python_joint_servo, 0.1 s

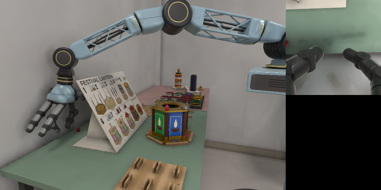R joints -36 73 11 43 -9 57 -60, 791 618 68, 6 12 -99, -23 97 10, 32, tips 0 -29 176, 30 125 157, 0 27 178, -30 125 157. Torso joints 564. Camera 108 1027 357, 55 -81 -21, -83 -56 0
arm.servo_j([-0.620, 1.282, 0.192, 0.751, -0.157, 0.996, -1.056])
arm.gripper.move(0.032)
arm.move_thumb(0.000, -0.029, 0.176)
arm.move_index(0.030, 0.125, 0.157)
arm.move_middle(0.000, 0.027, 0.178)
arm.move_ring(-0.030, 0.125, 0.157)
torso.move(0.564)

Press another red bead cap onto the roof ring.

arm.servo_j([-0.577, 1.248, 0.192, 0.816, -0.165, 0.992, -1.102])
arm.move_thumb(0.000, -0.029, 0.175)
arm.move_index(0.030, 0.126, 0.156)
arm.move_middle(0.000, 0.026, 0.178)
arm.move_ring(-0.030, 0.124, 0.157)
